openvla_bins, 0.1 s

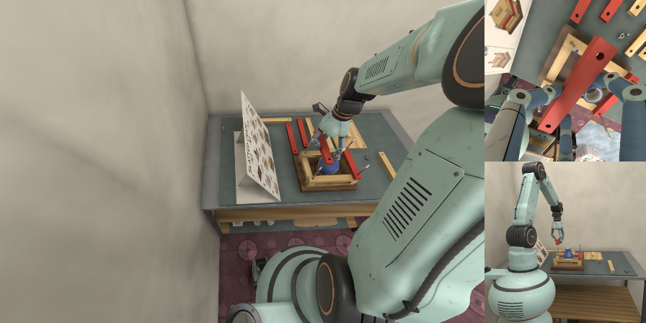R 304 -62 654, 0 54 84, 100 -4 2, 56, tips 0 -13 146, 40 25 147, -41 25 147. Base. Camera 737, 0 -54 -84

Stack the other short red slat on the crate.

124 131 128 128 128 128 73 128 128 128 128 128 128 128 128 128 128 128 128
